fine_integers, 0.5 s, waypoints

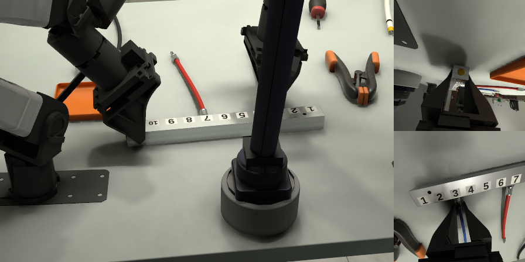R 225 -45 22, 0 13 -99, -12 98 13, 18. L 164 164 17, 7 -62 -78, 99 10 1, 30. Camera -638 103 578, 82 -3 -58, -4 -100 -1
22471,-4507,2202,-1825,31262,2026,1821,16394,16408,1740,17218,19043,-6000,2986

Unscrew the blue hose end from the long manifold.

22094,-4234,2032,-2125,30258,-6784,1173,16376,16415,1738,17219,19040,-5996,1986
